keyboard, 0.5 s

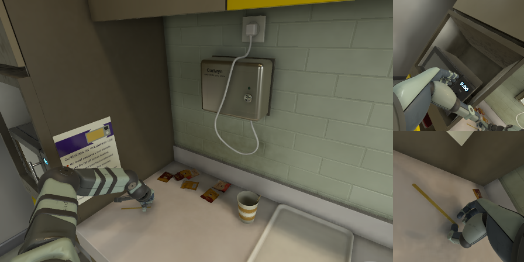R -245 701 742, 0 100 0, 4 0 100, 8, tips 14 24 90, 15 54 92, 6 36 62, -9 34 55. L -720 361 501, 91 1 42, 42 -4 -91, 81, tips 13 10 103, 18 -89 104, 3 -89 105, -11 -90 102. Camera 707, -2 43 90, 100 4 0

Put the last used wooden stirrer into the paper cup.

R> f8 x5 thumb 0 4 -1 index 0 -4 0
